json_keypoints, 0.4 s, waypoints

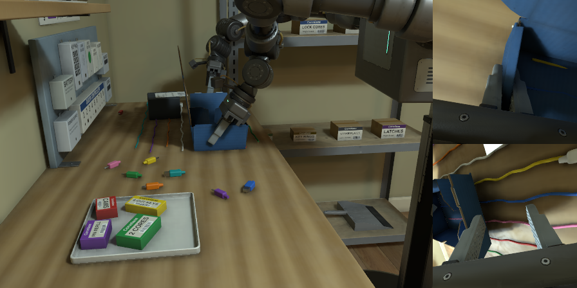R 593 -308 66, 15 63 -76, 13 -78 -62, 55. L 558 53 36, 58 10 -81, 16 -99 0, 9. Base. Camera 489 1053 371, 6 -94 -33, -100 -5 -2
{"right": {"points": [574.8, -383.9, 157.8, 588.1, -278.9, 89.7, 597.5, -337.2, 43.2]}, "left": {"points": [488.7, 41.7, 133.0, 560.7, 39.2, 36.0, 556.0, 67.5, 36.0]}, "base": [0.0, 0.0, 0.000]}

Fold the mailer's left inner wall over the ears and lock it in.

{"right": {"points": [574.9, -384.0, 158.1, 588.2, -279.1, 90.1, 597.7, -337.3, 43.6]}, "left": {"points": [499.7, 43.1, 128.9, 563.6, 40.6, 26.6, 559.3, 66.6, 26.6]}}
